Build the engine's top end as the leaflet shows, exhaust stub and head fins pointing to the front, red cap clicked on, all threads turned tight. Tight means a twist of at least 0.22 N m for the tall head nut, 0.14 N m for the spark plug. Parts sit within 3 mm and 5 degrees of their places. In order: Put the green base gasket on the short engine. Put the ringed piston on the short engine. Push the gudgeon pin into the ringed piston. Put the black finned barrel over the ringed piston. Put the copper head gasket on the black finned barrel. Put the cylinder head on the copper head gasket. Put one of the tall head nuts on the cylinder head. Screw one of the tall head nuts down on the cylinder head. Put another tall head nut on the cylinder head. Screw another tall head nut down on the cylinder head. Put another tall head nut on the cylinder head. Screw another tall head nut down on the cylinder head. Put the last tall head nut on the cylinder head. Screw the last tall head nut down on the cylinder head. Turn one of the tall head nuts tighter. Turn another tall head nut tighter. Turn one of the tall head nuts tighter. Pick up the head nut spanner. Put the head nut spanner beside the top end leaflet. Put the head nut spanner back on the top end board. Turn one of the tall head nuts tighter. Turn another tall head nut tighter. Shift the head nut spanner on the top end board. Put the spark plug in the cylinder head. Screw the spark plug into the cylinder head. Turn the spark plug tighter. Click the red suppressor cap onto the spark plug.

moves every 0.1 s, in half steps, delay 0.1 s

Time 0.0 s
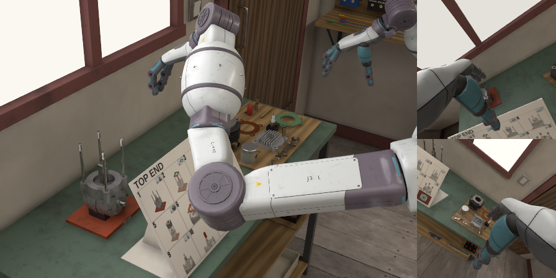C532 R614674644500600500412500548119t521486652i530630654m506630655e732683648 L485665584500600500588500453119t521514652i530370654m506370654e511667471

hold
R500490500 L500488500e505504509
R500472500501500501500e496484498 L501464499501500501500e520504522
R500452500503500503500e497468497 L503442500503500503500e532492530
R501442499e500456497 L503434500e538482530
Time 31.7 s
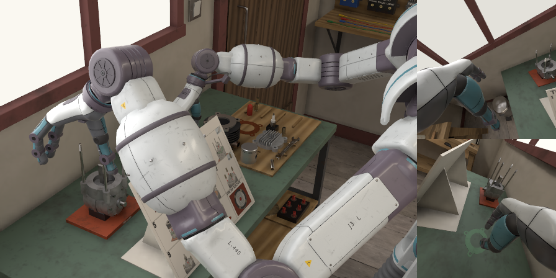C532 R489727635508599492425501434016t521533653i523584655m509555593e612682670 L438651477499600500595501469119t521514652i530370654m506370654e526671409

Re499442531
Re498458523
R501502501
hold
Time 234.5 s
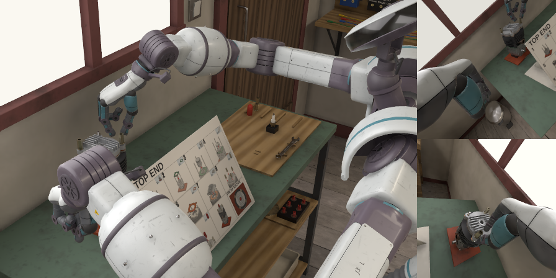C532 R441691580496600498403496474003t521541654i524574655m509554593e550669662 L437689463499600499567500426000t530445600i526439654m508445593e536678380

R521500465
R529500480t509507499
R526502501t506507498
R519502517t502502499
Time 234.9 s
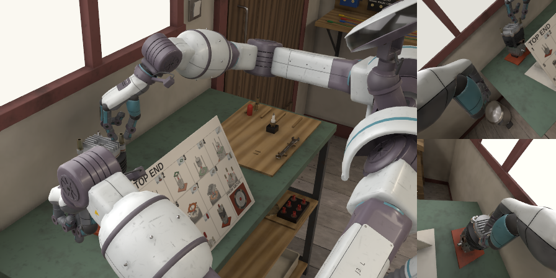C532 R445690573496600499403496474004t521540654i524575655m509554593e549669660 L437689463500600500567500426000t530445600i526439654m508445593e536678380

R506502538t499499500
R493502547
R478502539e507494507
R471502523e494490495
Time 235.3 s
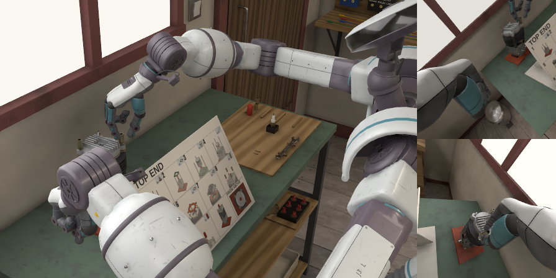C532 R446690578495600498404495474005t522542653i524581656m509554593e552670664 L437689462499600500567500426000t530445600i526439654m508445593e537678380

R473498497i500496499
R480500480i500499499
R494498462
R507500456i500501500
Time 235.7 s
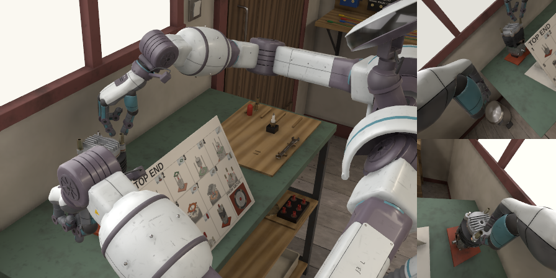C532 R441691580496600498403496474003t521541653i524574655m509554593e550669662 L437689463500600499567500426000t530445600i526439654m508445593e536677380

R522500463
R530500479t509507500
R527502500t507508499
R521502519t502502500
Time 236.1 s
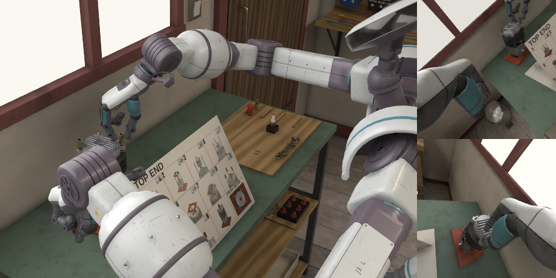C532 R445691573496600499403496474004t521540653i524575655m509554593e549669660 L437689463500600500567500426000t530445600i526439654m508445593e537677380

R506502538t499500500
R493500547
R477502541e506492508
R470502524t499499500i499493499
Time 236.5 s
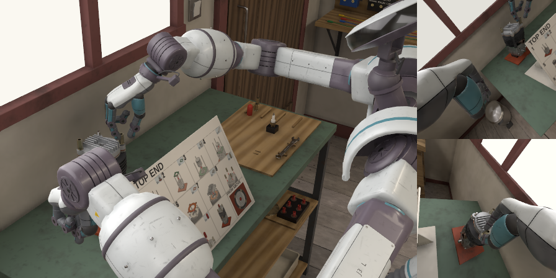C532 R447691578495600498404495474005t522542653i524581656m509554593e552670663 L437689462499600500567500426000t530445600i526439654m508445593e537677380

R472500499i500495499
R479498478i500499500
R494498459
R509498454
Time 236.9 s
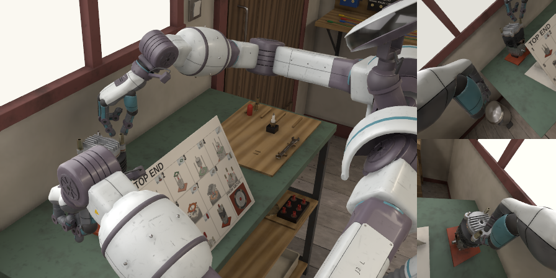C532 R441691580496600498403496474002t521541653i524574655m509554593e550669662 L437689463499600499567500426000t530445600i526439654m508445593e536678380

R524500465t505504500i500501500
R528500477t510507499
R518500492t507508499
Rt502502499
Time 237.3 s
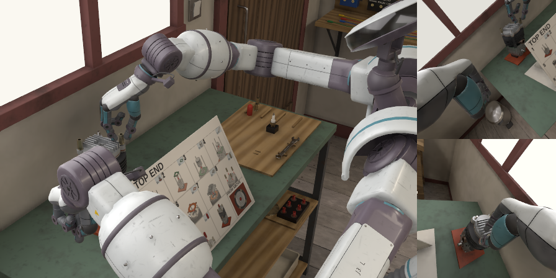C532 R445691573496600499403496474004t521540654i524575655m509554593e549669660 L437689463500600500567500426000t530445600i526439654m508445593e536678380

Rt499500500
R500502503t498498500
hold
hold
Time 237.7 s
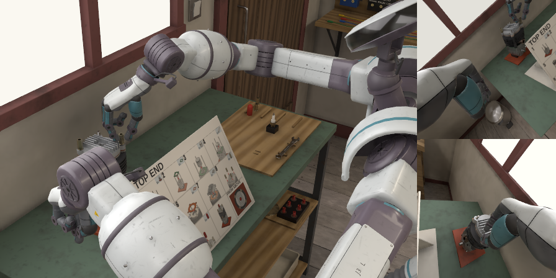C532 R446691573496600499403496474002t523542653i524575655m509554593e549670661 L437689463500600500567500426000t530445600i526439654m508445593e537678380

hold
hold
R501500501
hold
hold
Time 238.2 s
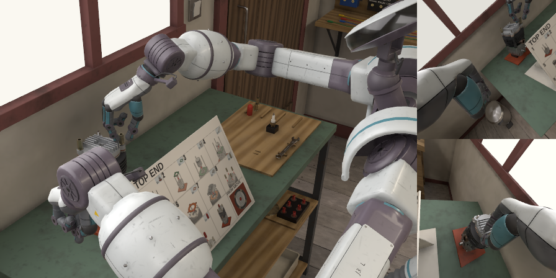C532 R446691573496600499403496474003t522541653i524575655m509554593e549670661 L437689463499600500567500426000t530445600i526439654m508445593e536678380

hold
R507500507
R514502518
R508502536e521496522
R494500546
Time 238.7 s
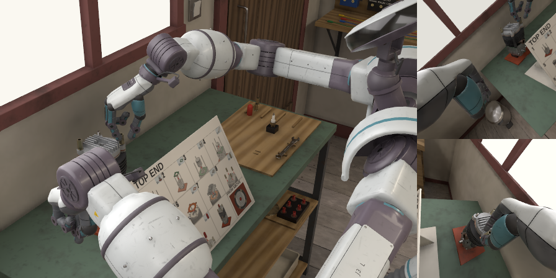C532 R448691575496600499403495474004t522541653i524576655m509554593e551670662 L437689463500600500567500426000t530445600i526439654m508445593e536678380

R477500541
R469502526i500493498
R473500500i500494499
R479498481i500498500
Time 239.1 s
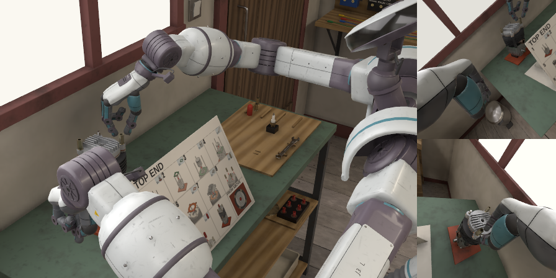C532 R444691581496600498403496474004t522541653i524576655m509554593e552669664 L437689463499600500567500426000t530445600i526439654m508445593e536678380

R494498459i500500501
R509500451i500501500
R522500463
R530500481t509507500
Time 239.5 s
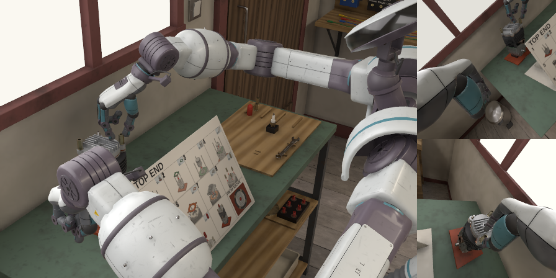C532 R443691575496600499403496475009t516535654i524574655m509554593e549669660 L437689463500600500567500426000t530445600i526439654m508445593e536678380

R526502504t505506499e517496518
R521502519t501502500
R506500538t499500500
R491500546
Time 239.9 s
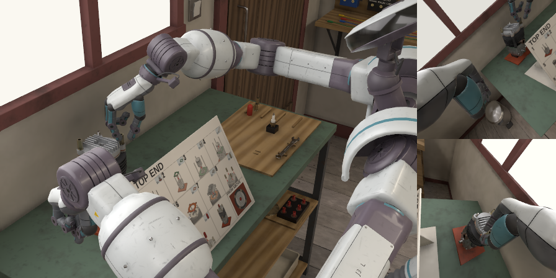C532 R448691575496600499403495474003t523542653i524576655m509554593e551669663 L437689463499600500567500426000t530445600i526439654m508445593e537678380

R477500541
R472502526i499493499
R473500500i500495499
R479500481i500499500
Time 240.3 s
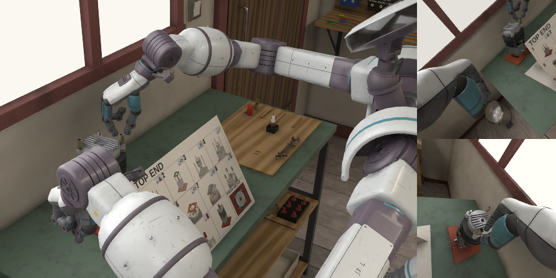C532 R443691581496600498403496474003t522541653i524575655m509554593e552669664 L437689463499600500567500426000t530445600i526439654m508445593e536678380

R494498459
R509500451i500501500
R522500463
R529500480t509507499e507498507
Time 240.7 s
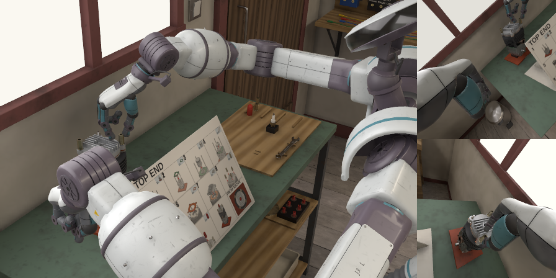C532 R443691575496600499403496475009t516535654i524574655m509554593e549669660 L437689463500600500567500426000t530445600i526439654m508445593e536678380

R527500503t506507499e517496518
R521502519t501502500e521498522
R506504538t499500500
R491500546
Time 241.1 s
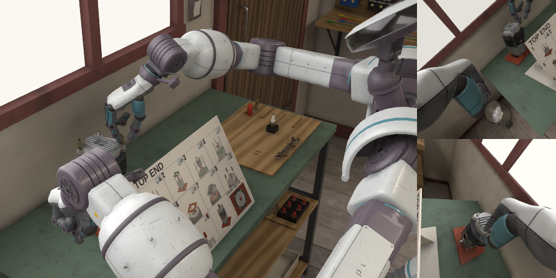C532 R448691575496600499403495474002t523543653i524575655m509554593e551669663 L437689462500600500567500426000t530445600i526439654m508445593e537678380

R477500541t499499500
R470500527i499494499
R473500500i500495499
R479500481i500499500
